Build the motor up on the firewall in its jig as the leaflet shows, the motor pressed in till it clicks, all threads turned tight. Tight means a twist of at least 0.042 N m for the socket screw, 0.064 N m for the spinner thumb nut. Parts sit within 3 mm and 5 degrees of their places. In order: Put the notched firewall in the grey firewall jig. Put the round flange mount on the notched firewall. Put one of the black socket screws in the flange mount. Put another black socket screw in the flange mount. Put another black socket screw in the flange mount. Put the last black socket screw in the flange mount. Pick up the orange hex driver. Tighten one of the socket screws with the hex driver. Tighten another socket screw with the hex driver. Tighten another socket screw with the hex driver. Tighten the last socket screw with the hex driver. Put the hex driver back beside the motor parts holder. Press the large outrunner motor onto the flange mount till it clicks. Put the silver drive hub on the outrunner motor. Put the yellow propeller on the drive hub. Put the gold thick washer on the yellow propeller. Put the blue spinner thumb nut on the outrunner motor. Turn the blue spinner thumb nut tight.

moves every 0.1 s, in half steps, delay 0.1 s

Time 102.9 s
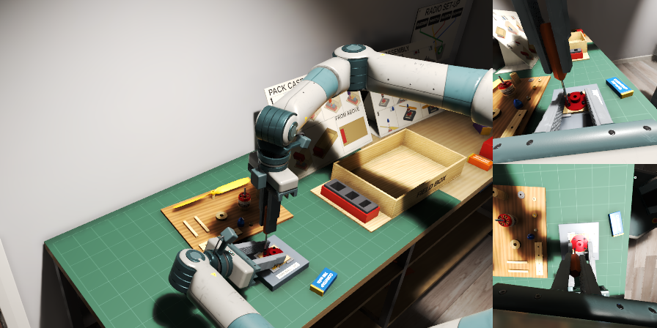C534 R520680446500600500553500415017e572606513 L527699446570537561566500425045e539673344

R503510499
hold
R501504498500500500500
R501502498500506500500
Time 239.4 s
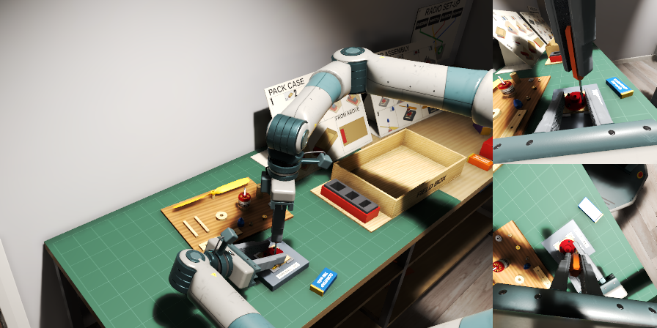C534 R525682441500600500478500402020e571608511 L527699446570537561566500425045e539672344

R502506501500586500500
hold
hold
R502506501502510501500
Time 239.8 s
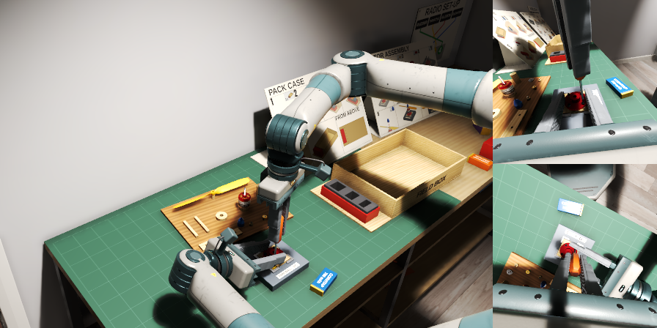C534 R525682441500600499445500416020e572610512 L527699446570537561566500425045e539672344

hold
hold
hold
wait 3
R502506501500540500500
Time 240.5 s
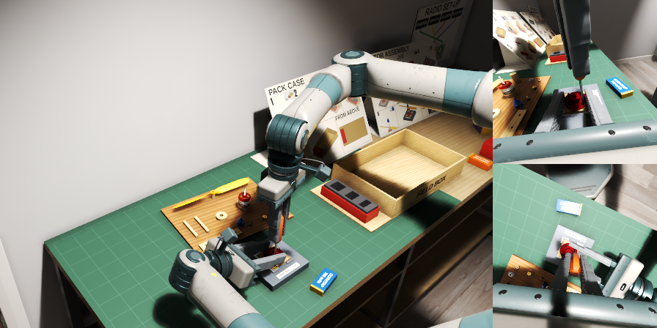C534 R525682441500600499444500417020e572610512 L527699446570537561566500425045e539672344

R502506501500578500500
R502506501503612499500
R502506501503626499500e499516494
R503506499503632499500
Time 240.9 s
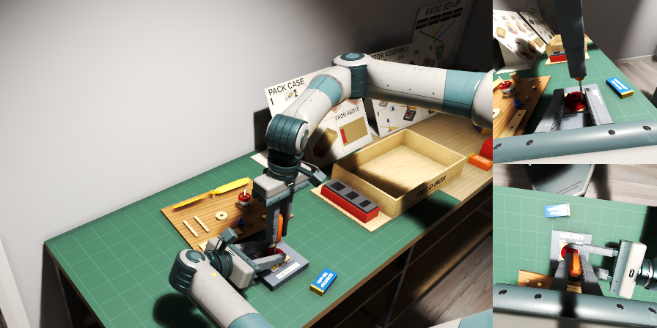C534 R525682441500600500413500451020e572612512 L527699446570537561566500425045e539673344

R503502499501626498500
R503502499500594500500
R503502499500558500500
hold
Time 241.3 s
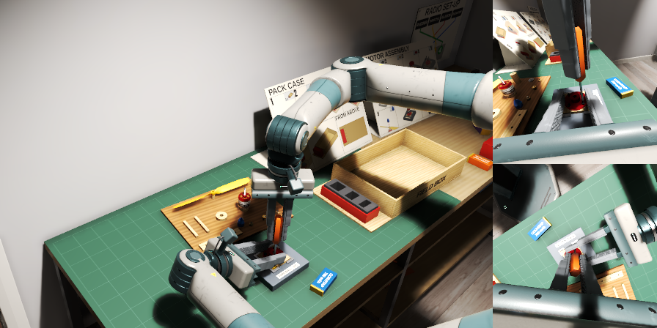C534 R525682441500600499400500503020e573614511 L527699446570537561566500425045e539672344

hold
hold
hold
hold
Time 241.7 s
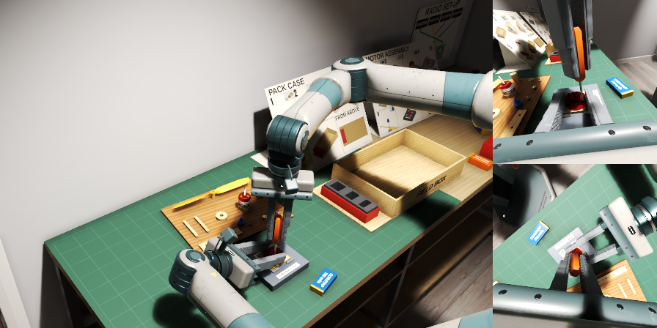C534 R525682441500600499400500508020e573614511 L527699446570537561566500425045e539672344

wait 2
R503502499501538498500
R503502499501576498500
R503502499501610498500
R503502499501626498500
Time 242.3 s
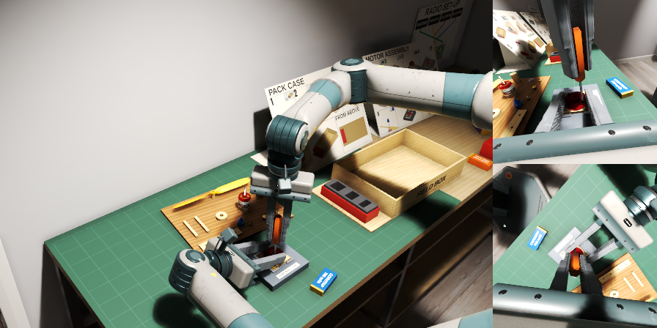C534 R525682441500600500407501536020e573615511 L527699446570537561566500425045e539672344

R502502501501632498500
R502502501501628498500e501516496
R502502501502596501500
hold
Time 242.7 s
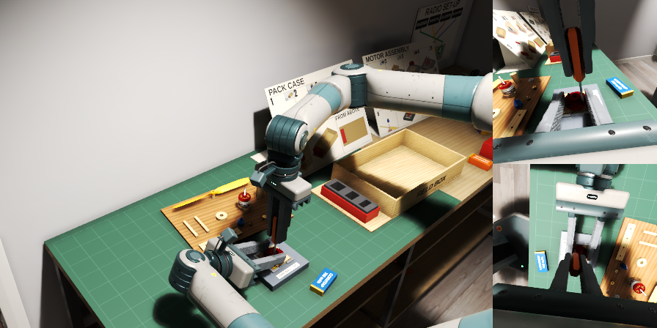C534 R525682441501600499447501585020e573618511 L527699446570537561566500425045e539672344

R502502501502526501500
hold
hold
hold
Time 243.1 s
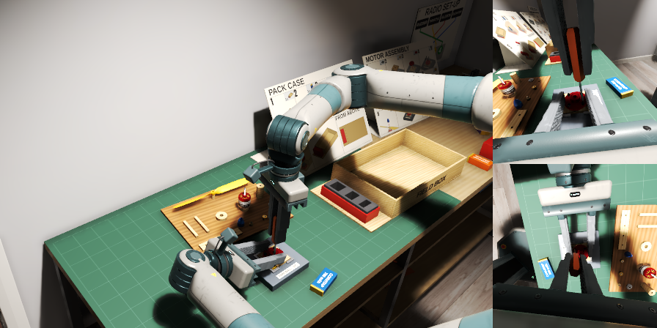C534 R525682441500600499457501590020e573618511 L527699446570537561566500425045e539672344

hold
hold
hold
R502502501503538499500
R502502501503578499500
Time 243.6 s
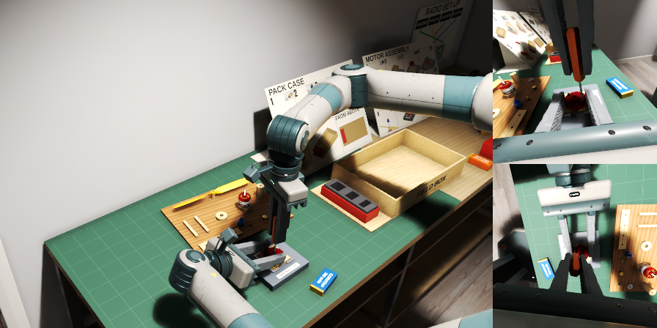C534 R525682441500600499457501590020e573618511 L527699446570537561566500425045e539672344

R502502501503612499500
R502502501501626498500
R502502501501632498500
R502502501503626499500
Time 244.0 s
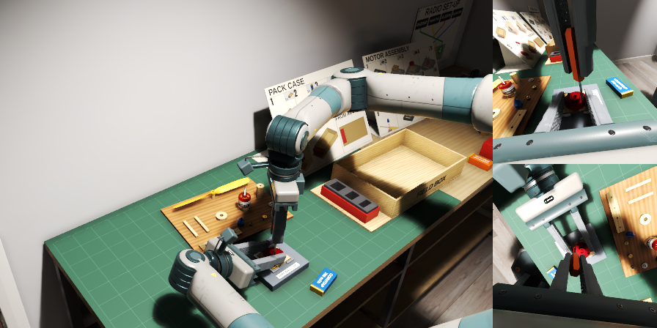C534 R525682441500600499509501600020e574621510 L527699446570537561566500425045e539673344

R502502501503596499500
hold
hold
hold
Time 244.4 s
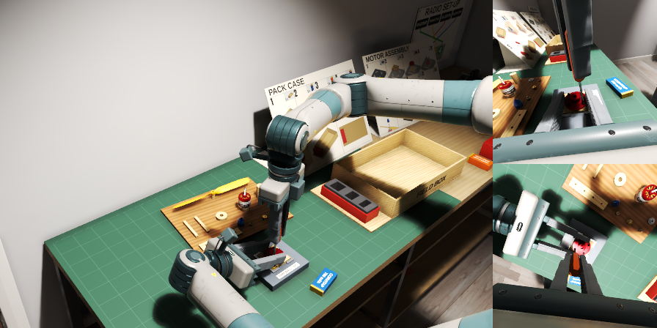C534 R525682441500600499554500584020e574624510 L527699446570537561566500425045e539673344

hold
hold
hold
hold
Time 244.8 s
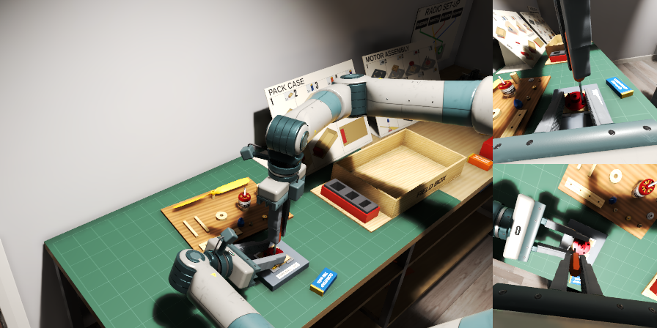C534 R525682441500600499556500583020e574624510 L527699446570537561566500425045e539673344

R501502503503540499500
R501502503503578499500
R501502503503612499500
R501502503503626499500e502520494
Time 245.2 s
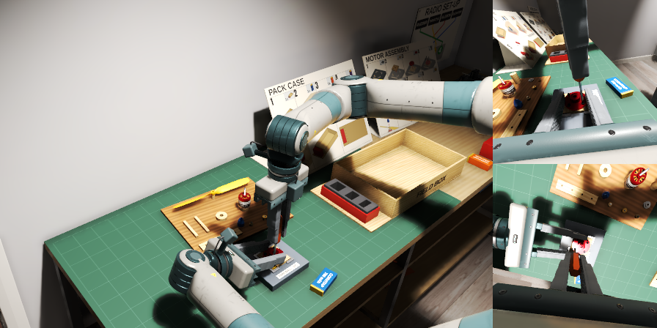C534 R525682441501600499582500557020e574626509 L527699446570537561566500425045e539673344

R502502501503632499500
R502502501503628499500
R502502501503596499500
hold
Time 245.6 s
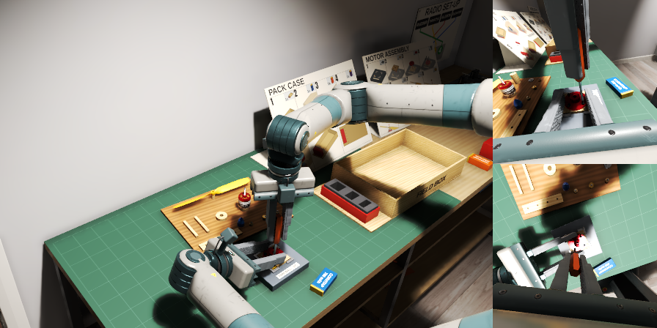C534 R525682441500600499600500504020e575629508 L527699446570537561566500425045e539673344

hold
hold
R502502504
hold
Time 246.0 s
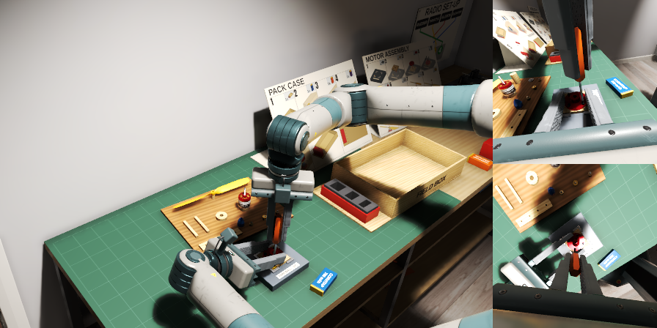C534 R525682441500600499600500493020e575629508 L527699446570537561566500425045e539673344

hold
hold
hold
hold
